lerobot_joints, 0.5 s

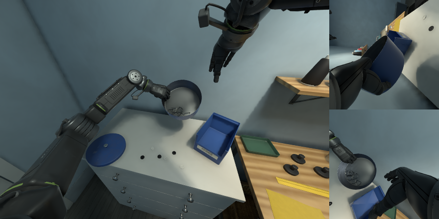R joints 153 18 -124 88 -62 68 -123, 514 -37 430, 0 0 -100, 100 0 0, 81, tips 13 -10 103, 18 89 104, 3 90 105, -11 90 102, -24 88 86. L joints 74 36 -51 71 104 -68 -92, 658 151 223, 60 -27 -76, 28 95 -12, 0, tips 13 -29 104, 17 -40 105, 5 -39 103, -10 -42 102, -23 -52 91. Torso joints 806. Camera 141 38 543, 78 18 -60, 23 -97 1
{"right_j1.pos": 153.5, "right_j2.pos": 18.5, "right_j3.pos": -123.6, "right_j4.pos": 88.2, "right_j5.pos": -61.9, "right_j6.pos": 68.2, "right_j7.pos": -123.0, "right_grip.pos": 100, "right_thumb_x.pos": 12.5, "right_thumb_y.pos": -10.3, "right_thumb_z.pos": 103.3, "right_index_x.pos": 17.8, "right_index_y.pos": 89.0, "right_index_z.pos": 104.3, "right_middle_x.pos": 3.3, "right_middle_y.pos": 89.6, "right_middle_z.pos": 105.3, "right_ring_x.pos": -10.6, "right_ring_y.pos": 89.9, "right_ring_z.pos": 102.2, "right_little_x.pos": -23.7, "right_little_y.pos": 87.8, "right_little_z.pos": 85.8, "left_j1.pos": 73.5, "left_j2.pos": 35.6, "left_j3.pos": -51.1, "left_j4.pos": 71.0, "left_j5.pos": 103.8, "left_j6.pos": -67.9, "left_j7.pos": -92.1, "left_grip.pos": 0, "left_thumb_x.pos": 13.4, "left_thumb_y.pos": -28.9, "left_thumb_z.pos": 103.8, "left_index_x.pos": 17.0, "left_index_y.pos": -39.8, "left_index_z.pos": 104.6, "left_middle_x.pos": 4.6, "left_middle_y.pos": -39.5, "left_middle_z.pos": 102.8, "left_ring_x.pos": -10.4, "left_ring_y.pos": -41.7, "left_ring_z.pos": 102.0, "left_little_x.pos": -22.5, "left_little_y.pos": -52.3, "left_little_z.pos": 91.1, "t1.pos": 806.3}

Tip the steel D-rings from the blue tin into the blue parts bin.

{"right_j1.pos": 153.6, "right_j2.pos": 18.4, "right_j3.pos": -123.6, "right_j4.pos": 88.2, "right_j5.pos": -61.8, "right_j6.pos": 68.2, "right_j7.pos": -122.9, "right_grip.pos": 100, "right_thumb_x.pos": 12.5, "right_thumb_y.pos": -10.3, "right_thumb_z.pos": 103.3, "right_index_x.pos": 17.8, "right_index_y.pos": 89.0, "right_index_z.pos": 104.3, "right_middle_x.pos": 3.3, "right_middle_y.pos": 89.6, "right_middle_z.pos": 105.3, "right_ring_x.pos": -10.6, "right_ring_y.pos": 89.9, "right_ring_z.pos": 102.2, "right_little_x.pos": -23.7, "right_little_y.pos": 87.8, "right_little_z.pos": 85.8, "left_j1.pos": 78.1, "left_j2.pos": 19.0, "left_j3.pos": -52.5, "left_j4.pos": 62.4, "left_j5.pos": 99.7, "left_j6.pos": -62.9, "left_j7.pos": -101.6, "left_grip.pos": 0, "left_thumb_x.pos": 14.3, "left_thumb_y.pos": -60.9, "left_thumb_z.pos": 86.8, "left_index_x.pos": 15.2, "left_index_y.pos": -23.0, "left_index_z.pos": 95.4, "left_middle_x.pos": 4.4, "left_middle_y.pos": -36.0, "left_middle_z.pos": 100.7, "left_ring_x.pos": -9.1, "left_ring_y.pos": -36.4, "left_ring_z.pos": 99.6, "left_little_x.pos": -22.6, "left_little_y.pos": -52.2, "left_little_z.pos": 91.0, "t1.pos": 805.9}
